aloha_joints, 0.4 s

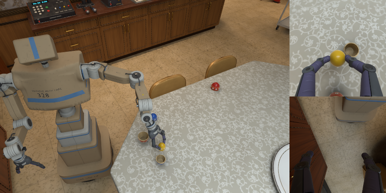R joints 28 -8 -3 89 -13 -115 -72, 432 -201 -3, 0 0 -100, 0 100 0, 126, tips 0 -74 146, 0 74 147. L joints 90 65 -93 70 -63 -21 -137, 493 624 95, 37 33 -87, 66 -75 0, 35, tips 0 25 145, 0 -26 146. Torso joints 441. Base. Camera 1106 401 1191, -69 14 -71, 21 98 -1
[1.565, 1.134, -1.625, 1.216, -1.096, -0.360, -2.399, 0.27, 0.000, 0.025, 0.145, 0.000, -0.026, 0.146, 0.481, -0.136, -0.059, 1.554, -0.227, -2.014, -1.253, 1.00, 0.000, -0.074, 0.146, 0.000, 0.074, 0.147, 0.441, 0.000, 0.000, 0.000]

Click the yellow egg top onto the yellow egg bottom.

[1.569, 1.012, -1.629, 1.058, -1.089, -0.336, -2.429, 0.16, 0.000, 0.005, 0.138, 0.000, 0.005, 0.134, 0.481, -0.136, -0.059, 1.553, -0.227, -2.014, -1.254, 1.00, 0.000, -0.074, 0.146, 0.000, 0.074, 0.147, 0.441, 0.000, 0.000, 0.000]
